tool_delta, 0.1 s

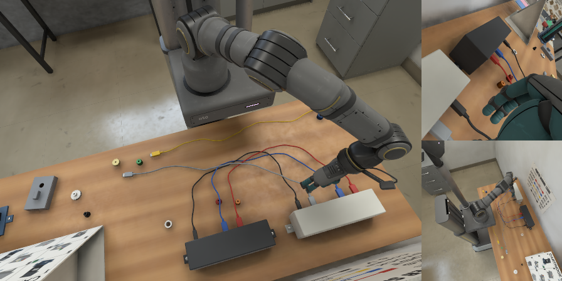R 242 655 204, 0 100 0, -98 0 -22, 30, tips 12 18 104, 18 61 106, 4 61 105. Base. Camera 769, -7 87 49, 100 8 0

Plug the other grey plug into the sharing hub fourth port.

R499501497500499500501t500499500i500500500m500501500
